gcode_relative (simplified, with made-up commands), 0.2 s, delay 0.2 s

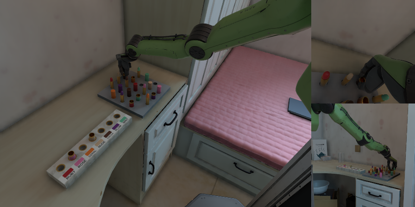R 587 -537 44, 0 0 -100, 60 -80 0, 13, tips 15 32 124, 24 59 126, 6 61 125, -10 41 65. Camera 370 276 601, 5 -74 -67, -99 -12 6

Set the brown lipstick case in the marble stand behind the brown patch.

G91 G1 X0.2 Y2.6 Z23.1 A0.1 B0.0 C-1.9 S0.0
M100 (ring) 0.0 0.0 -1.3
